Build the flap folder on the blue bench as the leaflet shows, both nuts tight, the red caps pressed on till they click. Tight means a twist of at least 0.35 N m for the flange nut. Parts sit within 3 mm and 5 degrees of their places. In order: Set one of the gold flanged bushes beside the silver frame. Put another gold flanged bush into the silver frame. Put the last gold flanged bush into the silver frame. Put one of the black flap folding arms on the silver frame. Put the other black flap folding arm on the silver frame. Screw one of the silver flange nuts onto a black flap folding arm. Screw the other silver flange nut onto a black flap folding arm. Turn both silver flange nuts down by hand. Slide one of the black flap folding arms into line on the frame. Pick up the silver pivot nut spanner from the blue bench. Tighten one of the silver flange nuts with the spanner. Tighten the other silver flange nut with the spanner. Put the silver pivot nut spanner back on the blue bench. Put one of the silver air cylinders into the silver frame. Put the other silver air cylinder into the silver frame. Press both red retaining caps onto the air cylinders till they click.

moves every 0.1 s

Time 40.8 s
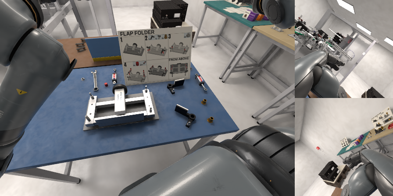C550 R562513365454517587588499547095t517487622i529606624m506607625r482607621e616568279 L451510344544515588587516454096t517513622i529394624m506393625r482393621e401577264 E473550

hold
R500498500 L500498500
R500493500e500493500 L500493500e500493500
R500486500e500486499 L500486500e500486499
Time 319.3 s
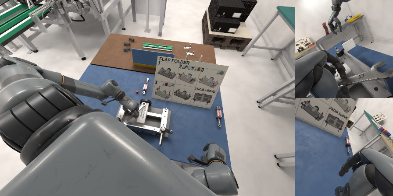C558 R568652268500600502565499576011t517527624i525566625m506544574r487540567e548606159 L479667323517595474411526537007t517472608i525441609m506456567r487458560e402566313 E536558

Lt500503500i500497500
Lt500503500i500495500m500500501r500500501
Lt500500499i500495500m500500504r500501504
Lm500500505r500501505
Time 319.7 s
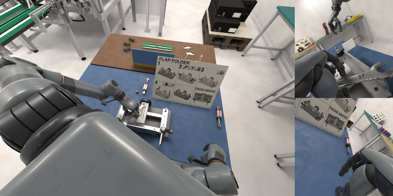C558 R568652268500600502565499576011t517527624i525566625m506544574r487540567e548606159 L479667323517595474411526537012t517475608i526435609m506456570r487459563e402566313 E536558

Lt500498500m500500505r500501504
Lt500499500r500500503
Lm500500502
Lr500500501
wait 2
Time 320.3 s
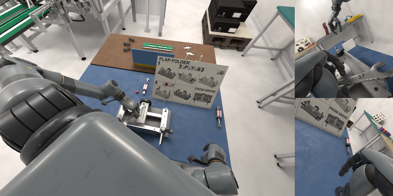C558 R568652268500600502565499576011t517527624i525566625m506544574r487540567e548606159 L479667323517595474411526537011t517473608i526434609m506456574r487460567e402566313 E536558

L500501500502500501500
L501501500504500502500
L501500500504500503500
L500500500504500503500
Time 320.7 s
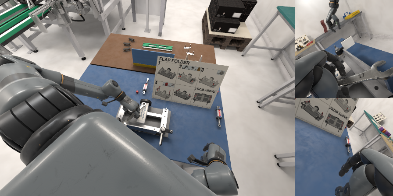C558 R568652268500600502565499576011t517527624i525566625m506544574r487540567e548606159 L479667324514597479410521538011t517473608i526434609m506456574r487460567e402565313 E536558

L500500500504500503500
L500500499504500503500
L500500500504500503500
L501501500504500503500
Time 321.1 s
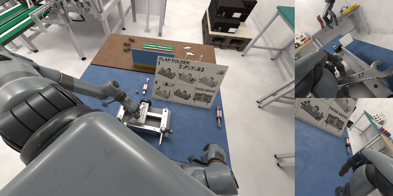C558 R568652268500600501565499576011t517527624i525566625m506544574r487540567e548606159 L479668324510598484410516540011t517473608i526434609m506456574r487460567e402562314 E536558

L501501500504500503500
L500500499504500503500
L500500499504500503500
L500501500505500503500
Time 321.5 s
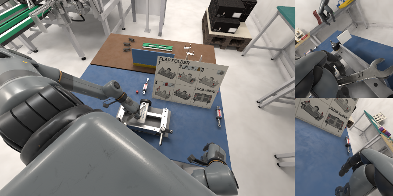C558 R568652268500600501565499576011t517527624i525566625m506544574r487540567e548606159 L479668324505599490409509540011t517473608i526434609m506456574r487460567e402560315 E536558

L500501500504500503500
L500500500504500503500
L501500500504500502500
L501500499503501502500
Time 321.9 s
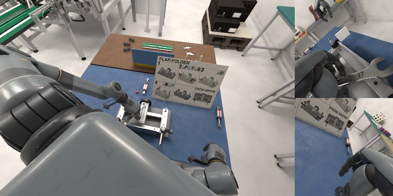C558 R568652268500600501565499576011t517527624i525566625m506544574r487540567e548606159 L479668324502600496409503540011t517473608i526434609m506456574r487460567e402559315 E536558

hold
hold
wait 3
Lt500495500i499505500
hold
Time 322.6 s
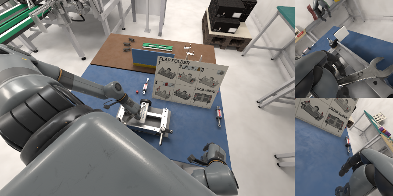C558 R568652268500600502565499576011t517527624i525566625m506544574r487540567e548606159 L479668324500600498409501541011t517473608i526435609m506456574r487460567e402558316 E536558

Lt500498500i499505500
Lt500503500i499505500
Lt500501499i500502499
Lt501497498i500503497m500500498r500500498
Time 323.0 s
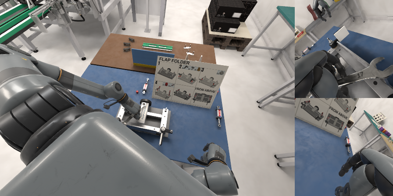C558 R568652268500600502565499576011t517527624i525566625m506544574r487540567e548606159 L479668324500600498409501541007t517472608i525441610m506456574r487460567e402558316 E536558

L499500500t501493497i500503497m500500497r500500497
Lt501494498m500500497r500500497
Lt501494498i500505498m500500497r500500497
Lm500500497r500500497
